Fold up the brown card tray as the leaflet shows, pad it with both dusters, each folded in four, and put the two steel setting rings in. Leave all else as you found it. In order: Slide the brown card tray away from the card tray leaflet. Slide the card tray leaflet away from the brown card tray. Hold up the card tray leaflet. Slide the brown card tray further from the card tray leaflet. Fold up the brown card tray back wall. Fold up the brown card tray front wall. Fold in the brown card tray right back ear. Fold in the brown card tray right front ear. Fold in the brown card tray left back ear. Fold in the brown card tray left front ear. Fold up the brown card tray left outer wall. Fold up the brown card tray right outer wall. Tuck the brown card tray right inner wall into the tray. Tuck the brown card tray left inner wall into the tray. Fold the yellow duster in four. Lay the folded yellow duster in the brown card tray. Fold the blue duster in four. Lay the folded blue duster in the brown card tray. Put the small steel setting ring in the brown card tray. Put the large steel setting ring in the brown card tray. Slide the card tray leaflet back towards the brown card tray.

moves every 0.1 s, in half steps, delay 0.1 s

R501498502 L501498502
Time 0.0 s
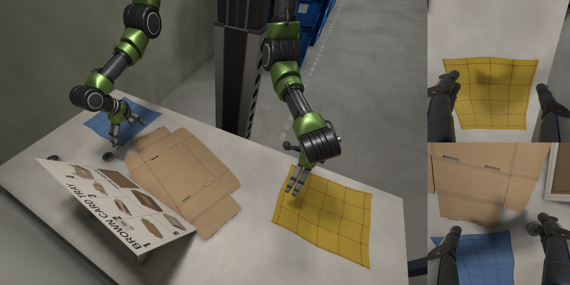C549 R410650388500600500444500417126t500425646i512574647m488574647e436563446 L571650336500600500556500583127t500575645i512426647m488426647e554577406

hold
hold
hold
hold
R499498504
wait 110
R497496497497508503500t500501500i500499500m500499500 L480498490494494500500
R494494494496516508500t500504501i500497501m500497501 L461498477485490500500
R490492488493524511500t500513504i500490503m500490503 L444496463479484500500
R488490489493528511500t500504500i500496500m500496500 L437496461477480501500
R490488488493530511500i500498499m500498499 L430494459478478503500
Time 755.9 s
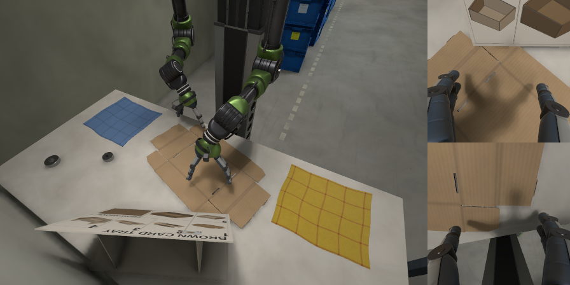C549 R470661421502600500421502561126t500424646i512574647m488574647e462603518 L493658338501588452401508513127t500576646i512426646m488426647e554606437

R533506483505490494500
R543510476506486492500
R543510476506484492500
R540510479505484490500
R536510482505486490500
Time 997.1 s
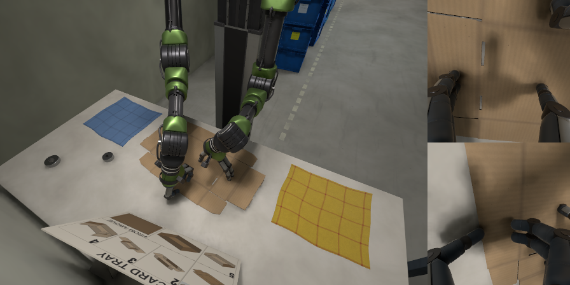C549 R467673340515597521555475580040t500469631i512526630m488526631e464589425 L498671358500600500417501556127t500575645i512426647m488426647e548621427

R502498508t500506499
R502496508
R502492506t500508498 Lt500496502
R502492508t500509497
R504490507t500510497 Li500503502
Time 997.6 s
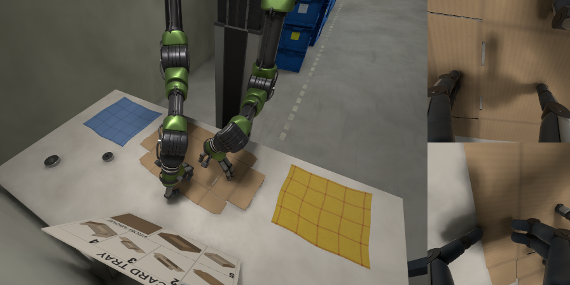C549 R467671340515597521554474580041t500468631i512526630m488526631e464590426 L498671358500600499417501556127t500575645i512426647m488426646e548621427

R505490509 Lm500504502
R505490509t500511496
R505492509t500511495
R506492511t500512495
R506490511t500512495
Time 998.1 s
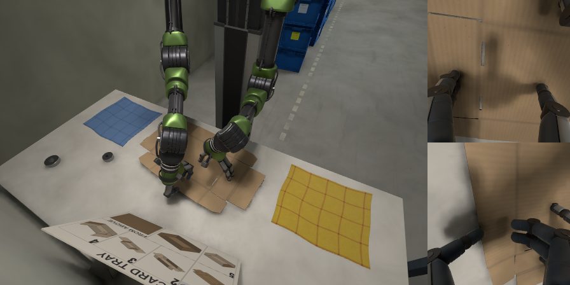C549 R467669340515597521554474580040t500469631i512526630m488526631e464591427 L498671358500600499417500556127t500575646i512426647m488426647e548621427

R506490513t500513495 Lm500504502
R508490512
R507490508t500501500 Li500504501
R504490505t500493503
R501492504t500492503
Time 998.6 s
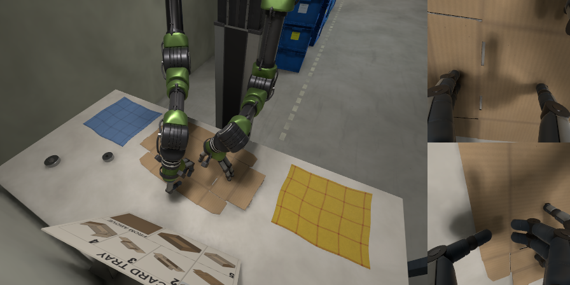C549 R468667342515596521554474580029t500480627i512526630m488526631e464594429 L498671358500600499417500556127t500575646i512426647m488426647e548621427

R501492502
R501492504 Li500503501
hold
R503496501
R503498501 Lt500496501
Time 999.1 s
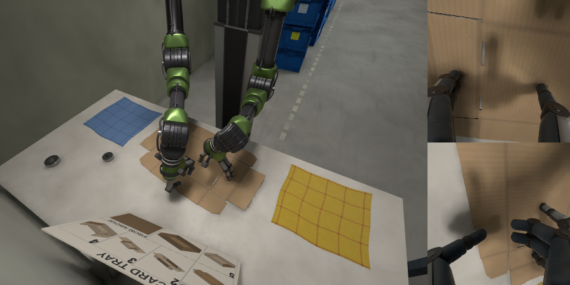C549 R468665343515596522554474580036t500473629i512526630m488526631e464595430 L498671358500600500417500556127t500575646i512426647m488426647e548621427

hold
hold
hold
R492500501
R484500501502498499500t500499500i500501500m500501499 L503518503501496502500
R475500500
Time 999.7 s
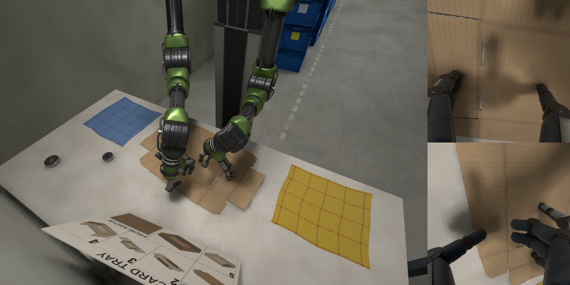C549 R468665343515596522554473580036t500473629i512526630m488526631e464595430 L498671358501600499417501556127t500575645i512426646m488426647e548621427

R470500499503496497500 L503518503503494501500t500496502
R466500500503496497500m500501500 L501518504502492499500
R465500501505496496500t500499500 Lm500505501
R462500499506496498500 L503516503500492500500
R460500500505498496500 L503516503501490502500t500496502
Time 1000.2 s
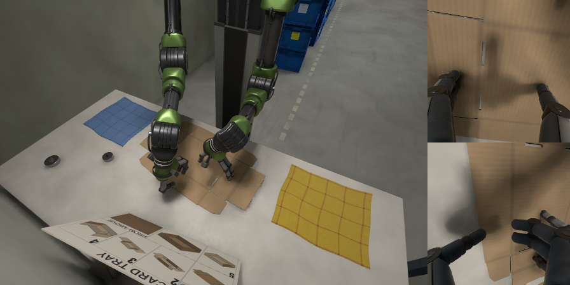C549 R461665343517595525551470580038t500472629i512527630m488527630e460593428 L498671358500600500416501555127t500575645i512426646m488426646e548621427

R458500501505498496500
R460500500505496496500i500501500m500501500 L501516504502490499500
R460500500 L504514505502490499500
R463500501505496496500t500499500m500501500 L504514505502488499500
R463498501 Lm500504502
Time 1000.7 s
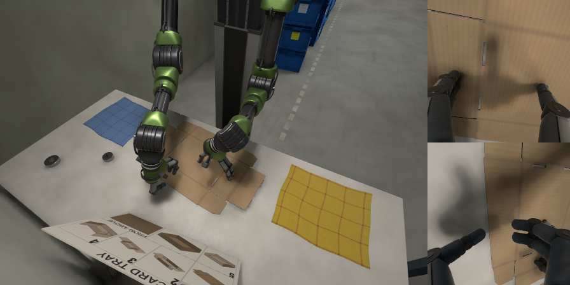C549 R453665342518594529549466580039t500471629i512528630m488528630e455589425 L498671358500600499415500552127t500575645i512426646m488426646e549621428

R467498502503498497500 L502514506502490499500
R471500503504498499500 L501514504502490499500t500495502
R477500501504498499500 L503512503m500505502
R485500500
hold
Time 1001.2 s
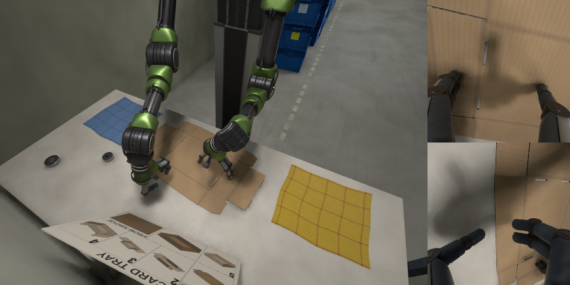C549 R446665342519593532547462580040t500471629i512528630m488528630e452585422 L498671358500600500413500549127t500575646i512426646m488426646e549621428

R498498501 Lm500505503
hold
hold
Lm500505502 B499500500
B491500500
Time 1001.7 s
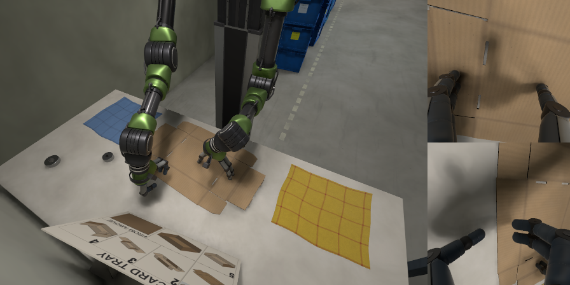C549 R445665342519593533547462580040t500471629i512528630m488528630e452585422 L498671358500600499413500549127t500575646i512426647m488426647e549621428

L504514505 B476500500
Lm500505501 B461500500
B450500500
B445500500
Li500502502 B448500500
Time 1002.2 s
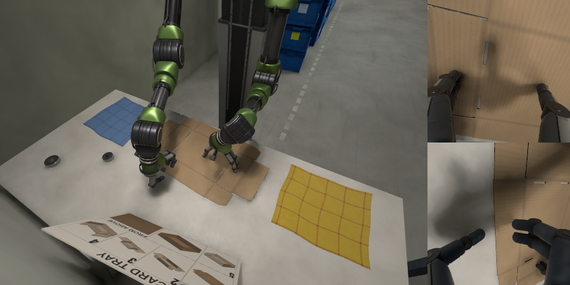C549 R455665356519593533547462580040t500471629i512528630m488528630e464586439 L508671372500600499412500548127t500575645i512427647m488426647e561621446

B459500500
Li500502501 B474500500
Lm500503501
Lt500497501i500502500
hold
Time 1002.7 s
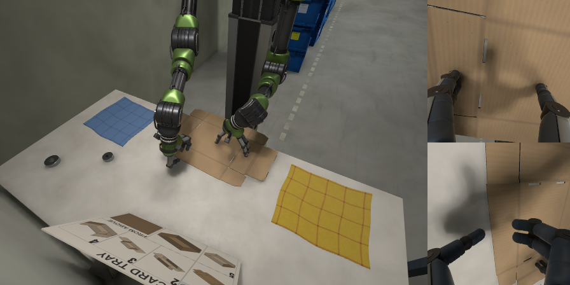C549 R465664370519593532547463580040t500471629i512528630m488528630e470585448 L517671386500600499412500547127t500574646i512426647m488427647e568621455

hold
Lt500498501
hold
hold
Lt500498501m500503502
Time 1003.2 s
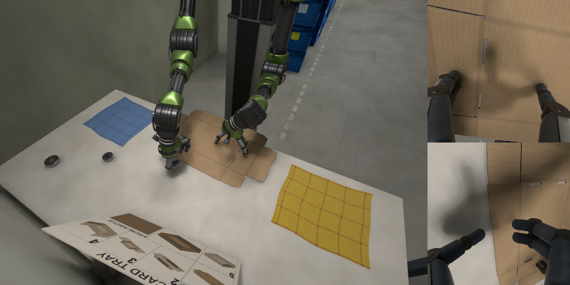C549 R464665369519593532547462580040t500471629i512528630m488528630e470585448 L516671385500600499412500547127t500574646i512426647m488426646e567621455

hold
hold
R501500502 L501486502500502500500
R501504504 L501474504500504500500
R502506506 L501466504500506500500t500499500
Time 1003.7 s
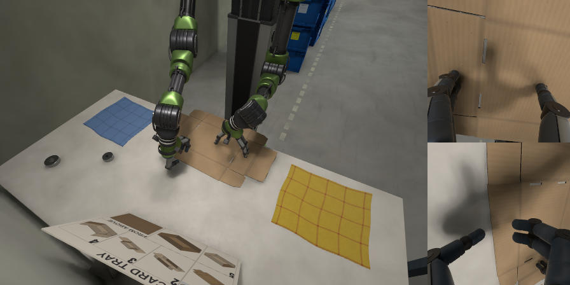C549 R464665369519593533547462580040t500471629i512528630m488528630e470585448 L517670385500600500412500547127t500573646i512427647m488428648e567621455

R502506508500502500500 L502466508500506500500t500501499i500499499m500499499
R502506508 L503472510500506500500t500502499m500497498
R502506508 L504480513500506500500
R502508508498502501500 L503488516i500499500m500498499
R502510508 L505494522
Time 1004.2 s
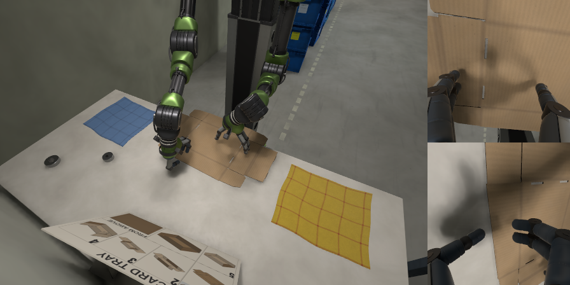C549 R464667370520592533547462579040t500471629i512528630m488528630e471586449 L517664386500600500414500551127t500575646i512427646m488426646e568621456

R502510508500502500500 L506498534
R502510508500502500500 L508500546
R502508508 L509500556
R503510510 L511500562
R503508510500502500500 L513498567
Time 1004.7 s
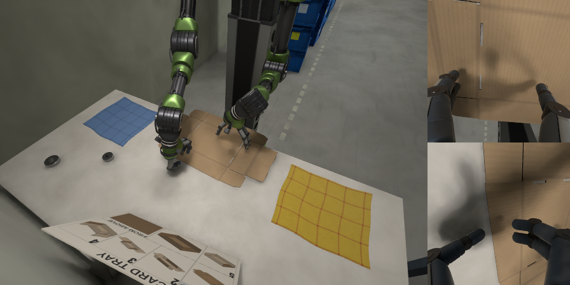C549 R465669370520593532549462579040t500471629i512528630m488528630e471587449 L519664394500600500414500552127t500575645i512426647m488426646e571621464

R502508508 L513498569
R502506506 L513500569
R502504506 L513500567
R501502504 L513500561
L511500555
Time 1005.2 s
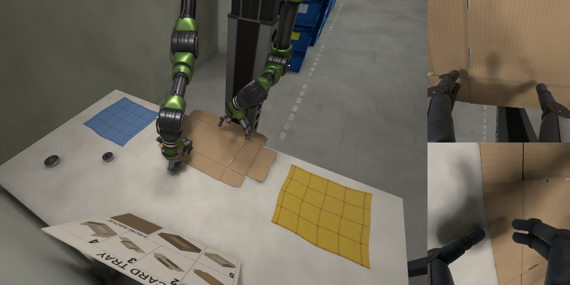C549 R465671371520593532549462578040t500471629i512528630m488528630e471587450 L521664407500600500414500552127t500575645i512426647m488426646e577619474

L508500546
R499498503 L508500537
L507502527
L504506520
L503512516
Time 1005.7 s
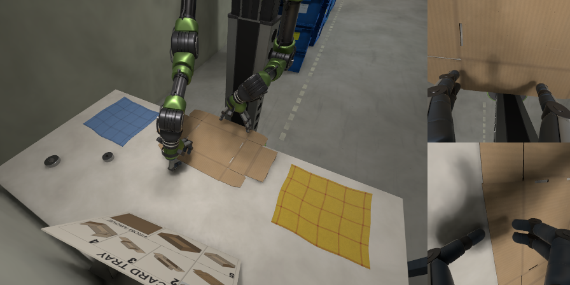C549 R465671371520593532549462578040t500471629i512528630m488528630e471587450 L523664417500600500414500552127t500575645i512426647m488426646e583617481

L502518514
L503518510
L502518508
L501514504
L499512504
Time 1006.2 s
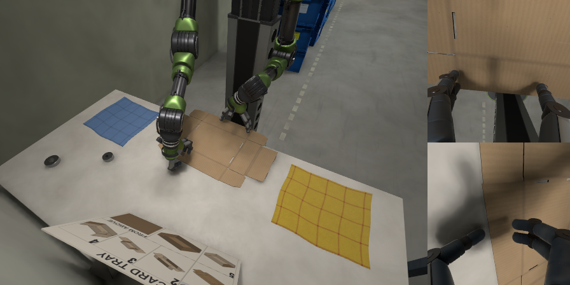C549 R465671371520593532549462578040t500471629i512528630m488528630e471587450 L524668419500600500414500552127t500575645i512426647m488426646e584617483

L499510503
L499508503
L501508502
L501506502
L501506502
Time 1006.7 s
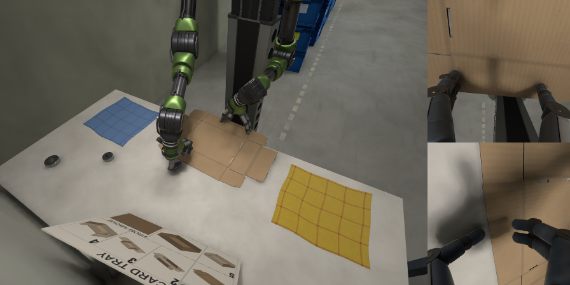C549 R465671371520593532549462578040t500471629i512528630m488528630e471587450 L524670419500600500414500552127t500575645i512426647m488426646e584617483

L499506503
hold
L498504501
hold
Lt500501500
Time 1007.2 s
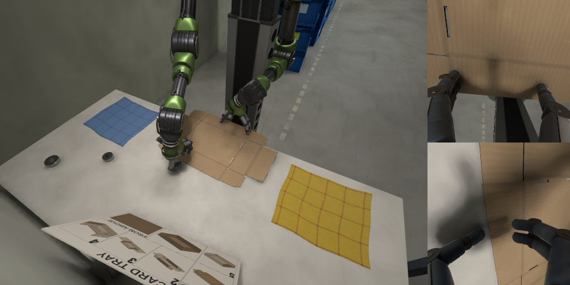C549 R465671372520593532549462578040t500471629i512528630m488528630e471587450 L523671419500600500414500552127t500575645i512426646m488426646e584617483

hold
L501500502
hold
hold
Lt500499500
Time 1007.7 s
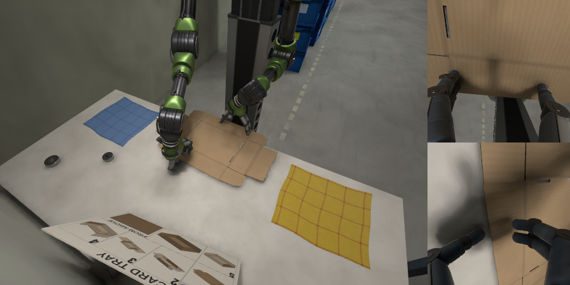C549 R465671372520593532549462578040t500471629i512528630m488528630e471587450 L523671419500600500414500552127t500576645i512426646m488426646e584617483

hold
R501498504
hold
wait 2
L501502502
hold
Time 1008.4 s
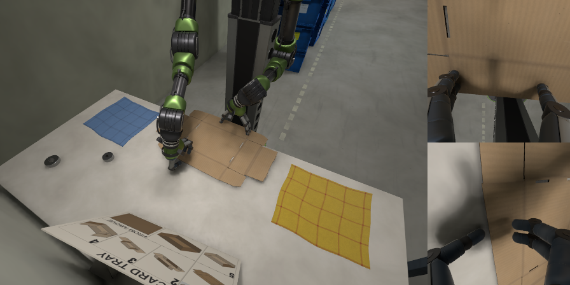C549 R465671372520593532549462578040t500471629i512528630m488528630e471587450 L523671419500600500414500552127t500575645i512426646m488426646e584617483

L501504502
L499506503
L499506503
L501506502
L501506502
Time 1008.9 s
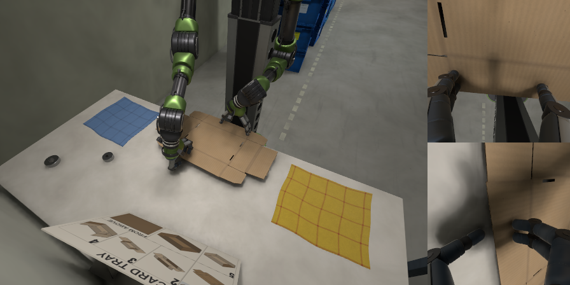C549 R465671372520593532549462578040t500471629i512528630m488528630e471587450 L523672419501600499414501552127t500575645i512425646m488426646e584617483

Li500502501
R499498503
hold
hold
R500498506
R501498510 Li500503501
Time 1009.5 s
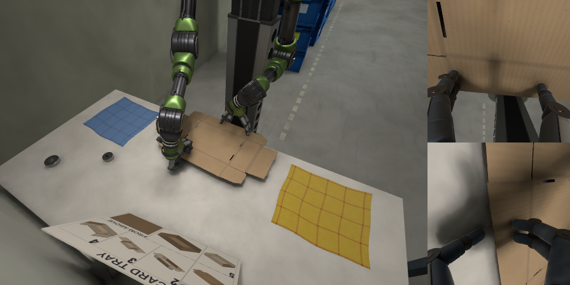C549 R465671372520593532549462578040t500471629i512528630m488528630e471587450 L523673419501600499414501552127t500575645i512425646m488426646e585617483

R500500515502500499500
R500500515
R500500515 Li500503502
R502500512502500499500
R502500512
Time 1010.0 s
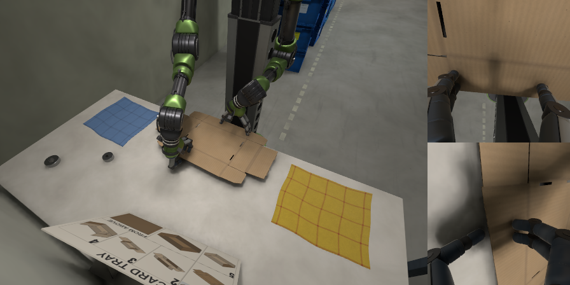C549 R465671374520592533549461578040t500471629i512528630m488528630e471590453 L523673419501600499414501552127t500575645i512425646m488426646e585617483

R504500511501500497500 Lt500500501i500504501
R506500511501500497500
R506498511503500497500
R506498511 Lt500499500
R506498511504500499500
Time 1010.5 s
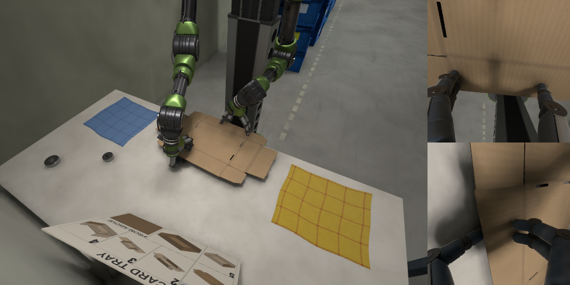C549 R466672376522591534549459577040t500471629i512528630m488528630e471592454 L523673419501600499414501552127t500575646i512426646m488426646e584617483

R507498510504500499500
R507496510 Li500504502
R507496510501500497500
R507498510503500497500
R505498509 L500494500i500505502
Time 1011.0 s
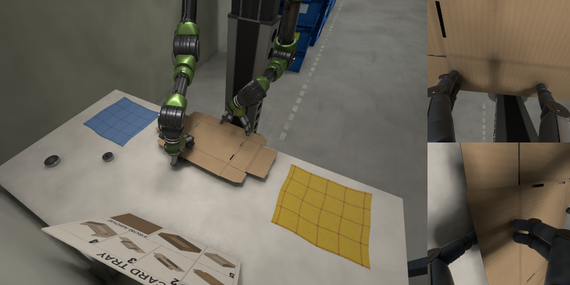C549 R467671378523590536548457576040t500471629i512528630m488528630e472593455 L523673419501600499414501552127t500575646i512425647m488426646e585617483

R502498506 L499486498
L499472496
L496464495i500503501
L496462495i500498499
L495468491i500497499
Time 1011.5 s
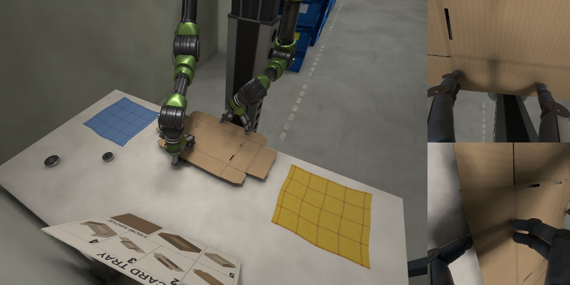C549 R468671379524590538548456576041t500470629i512528630m488528630e472593455 L523668418500600500414500552127t500575646i512430648m488426646e584617482

L495478485i500497499
L492488475i500498499
L490496461
L488498447
L486498437
